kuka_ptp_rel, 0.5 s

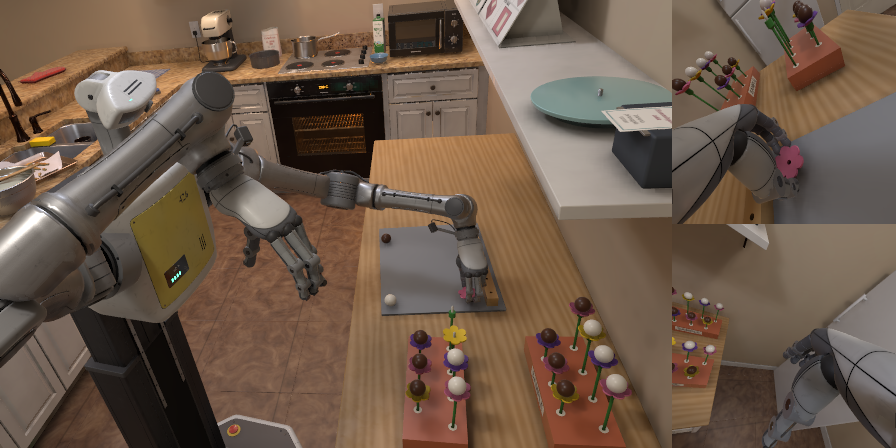R joints 111 76 -64 120 -88 103 -95, 465 -198 1348, 0 0 -100, 95 -32 0, 104, tips 9 -10 133, 25 112 135, 7 113 135, -11 113 131. L joints 37 45 -25 65 86 -71 -62, 688 404 838, 0 0 -100, -42 91 0, 45, tips 13 -19 134, 26 -81 135, 6 -80 136, -11 -45 65. Torso joints 798. Base. Camera 754 -713 1776, -31 79 -53, 95 30 -11

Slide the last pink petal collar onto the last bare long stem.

R: PTP_REL {A1 -0.07, A2 -0.02, A3 -0.04, A4 -0.09, A5 -0.07, A6 -0.05, A7 -0.09}
L: PTP_REL {A1 -3.94, A2 4.75, A3 1.49, A4 21.43, A5 -9.25, A6 3.22, A7 30.40}
L: GRIP(30.2)
